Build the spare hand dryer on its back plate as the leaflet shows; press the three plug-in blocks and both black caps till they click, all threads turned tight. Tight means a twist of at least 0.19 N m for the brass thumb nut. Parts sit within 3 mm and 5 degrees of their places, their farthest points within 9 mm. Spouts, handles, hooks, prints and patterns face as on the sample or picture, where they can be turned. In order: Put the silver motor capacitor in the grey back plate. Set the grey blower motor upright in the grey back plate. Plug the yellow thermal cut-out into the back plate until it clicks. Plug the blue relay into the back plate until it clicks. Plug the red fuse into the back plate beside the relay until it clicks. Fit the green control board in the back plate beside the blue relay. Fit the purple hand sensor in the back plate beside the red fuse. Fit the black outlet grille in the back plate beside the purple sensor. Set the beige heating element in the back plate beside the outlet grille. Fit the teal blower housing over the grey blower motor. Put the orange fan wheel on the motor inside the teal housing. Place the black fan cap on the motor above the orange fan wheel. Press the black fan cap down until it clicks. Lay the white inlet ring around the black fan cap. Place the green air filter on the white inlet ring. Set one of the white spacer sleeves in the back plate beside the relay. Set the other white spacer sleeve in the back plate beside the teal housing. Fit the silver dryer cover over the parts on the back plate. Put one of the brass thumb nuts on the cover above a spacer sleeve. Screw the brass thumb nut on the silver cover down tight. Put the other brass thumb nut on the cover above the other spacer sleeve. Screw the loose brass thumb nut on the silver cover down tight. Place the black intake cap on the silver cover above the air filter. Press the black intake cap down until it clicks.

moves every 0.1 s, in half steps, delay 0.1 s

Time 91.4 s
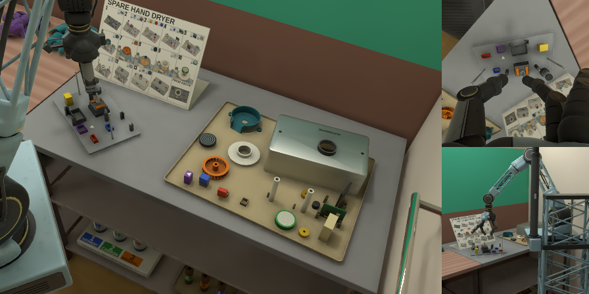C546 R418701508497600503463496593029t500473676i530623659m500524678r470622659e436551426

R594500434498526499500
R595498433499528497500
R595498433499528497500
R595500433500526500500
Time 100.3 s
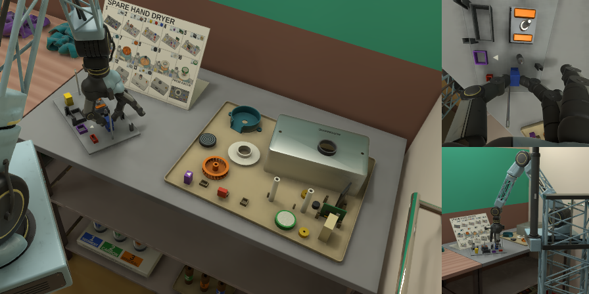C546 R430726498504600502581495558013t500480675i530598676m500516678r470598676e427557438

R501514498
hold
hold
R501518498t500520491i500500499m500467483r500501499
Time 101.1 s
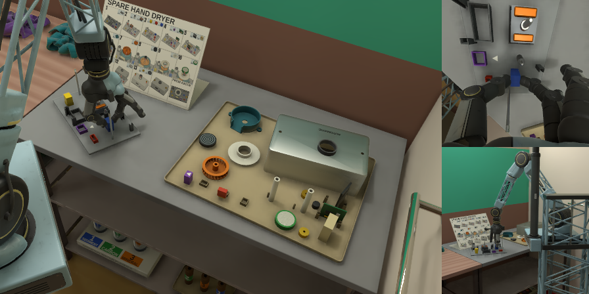C546 R430728498504600502581495558012t500481674i530597675m500516677r470598675e427558440

hold
hold
R500512500t500513495i500501500m500477491
R501502498t500499500m500499500r500501500
R501502498m500499500
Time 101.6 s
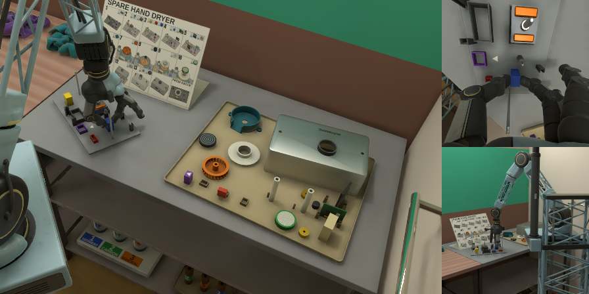C546 R430728498504600503581495558013t500480674i530595676m500516677r470595676e427558440

R501502498m500501500
Rt500500499
R500500500t500499500
R500488500m500500499
R500474500
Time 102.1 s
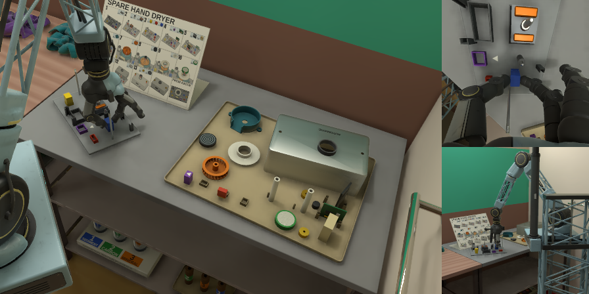C546 R430728498504600502581495558018t500478674i530596676m500519677r470597676e427558439

R501468498
R501474498i500503498m500501500r500503498
R500486500t500499501i500516491m500503501r500515491
Ri500517490m500504501r500517490
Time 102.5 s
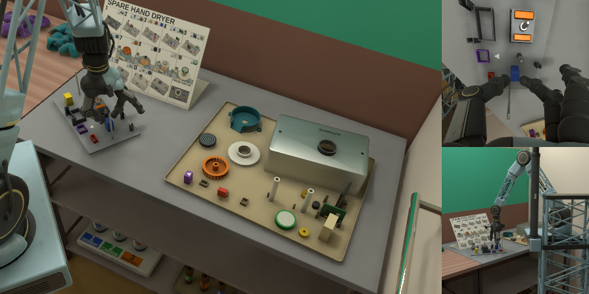C546 R430723498504600502581495558018t500477674i530596676m500519676r470597675e427555435

Rt500498501i500516490m500503501r500516490
Ri500514489m500502501r500513490
Ri500512491r500511491
Rr500509493
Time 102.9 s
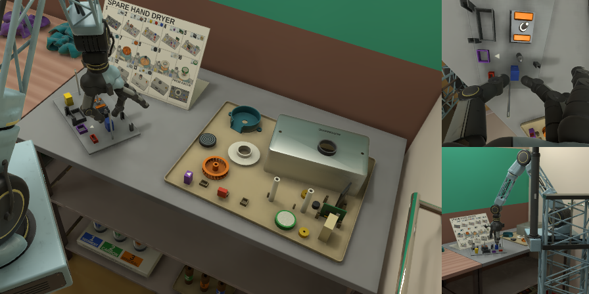C546 R430722498504600502581495558023t500476675i530615664m500522678r470615664e427555435

R500488500t500495501i500505497m500504500r500504497
R501468498t500494501m500505500r500502498
R503442497
R507418494500502500500t500497500r500501499
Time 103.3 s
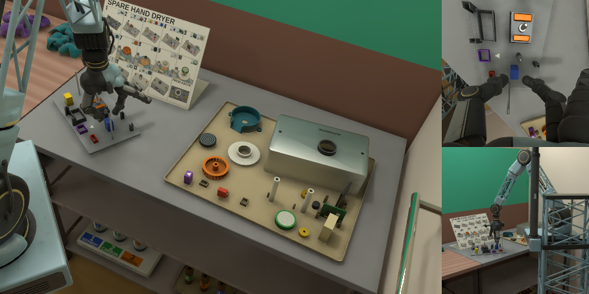C546 R430719498504600502582495558029t500473676i530625657m500525678r470623658e427553433

R517404489499506502500
R532404476499512502500i500501499r500501500
R555428460499518502500
R578462445500524500500
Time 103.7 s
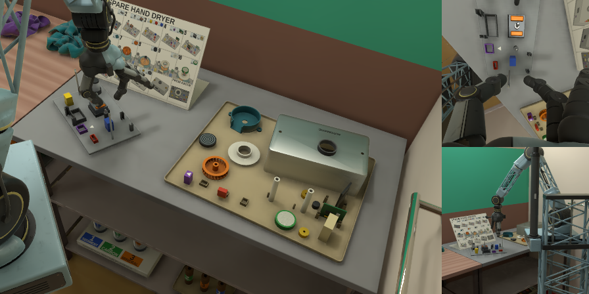C546 R434702496504600502584495554034t500470676i530624658m500528678r470625656e425545418

R591490438499530502500i500502498
R594500434499532502500
R594500434498530499500
R592500434498530499500
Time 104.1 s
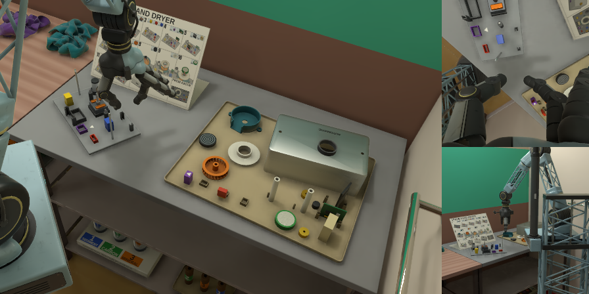C546 R451697484503600502593496537035t500470676i530623659m500528678r470625657e428541408

R594500434498530499500
R595500433500530500500
R595500433500530500500
R593500432498532499500e530500477
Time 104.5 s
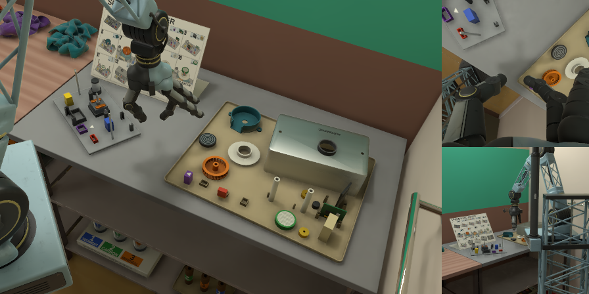C546 R470697471503600501599497516035t500470676i530623659m500528678r470625657e432540403

R592500434498530499500
R594500434499530497500
R592500434499530497500
R594500434498530499500
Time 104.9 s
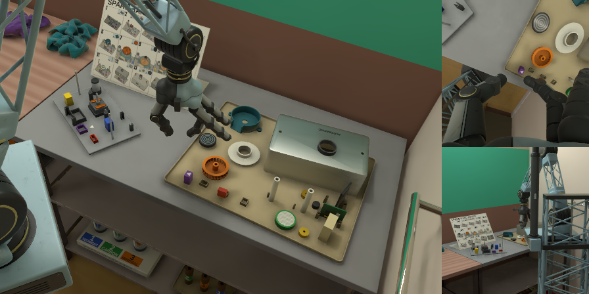C546 R489697457503600500600497495035t500470676i530623659m500528678r470625657e438540399

R594502434500530500500
R592506434500530500500
R581524442499526497500
R561556456499520497500
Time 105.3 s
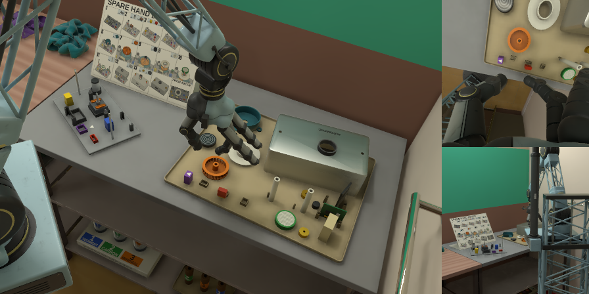C546 R508697444503600499596497473035t500470676i530623659m500528678r470625657e445542396

R540582472499514497500
R523594485
R509588493
R501574498501502498500
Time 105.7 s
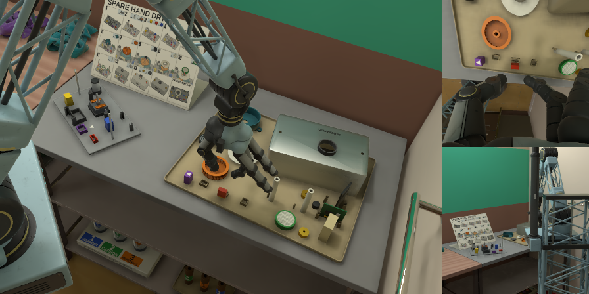C546 R518711437503600498593497463035t500470676i530623659m500528678r470625657e458549401

R500548500
R500522500
hold
hold
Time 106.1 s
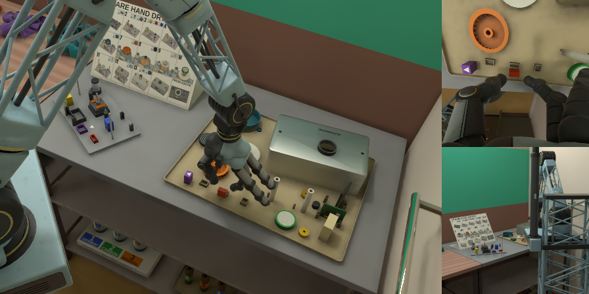C546 R519722437503600498592496462035t500470676i530623659m500528678r470625657e464555406

R497518501
R497538501500502500500
R498546499
R500538500
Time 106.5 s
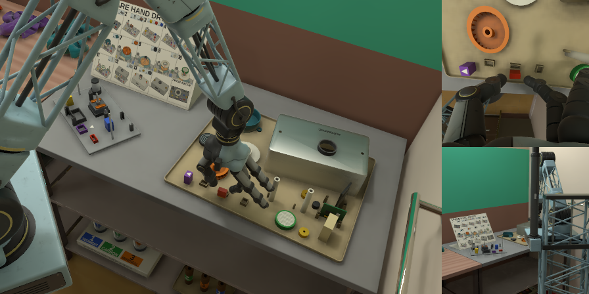C546 R518726437504600498592496461035t500470676i530623659m500528678r470625657e466557408

R500522500
hold
hold
hold
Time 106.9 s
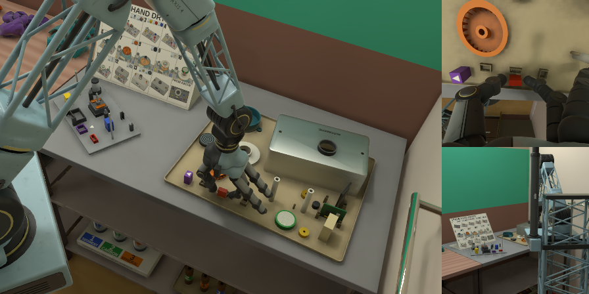C546 R518731437504600498592496461035t500470676i530623659m500528678r470625657e469560410

Rt500503500i500502498m500497500
Rt500505500m500495500
hold
Rt500505500m500495500
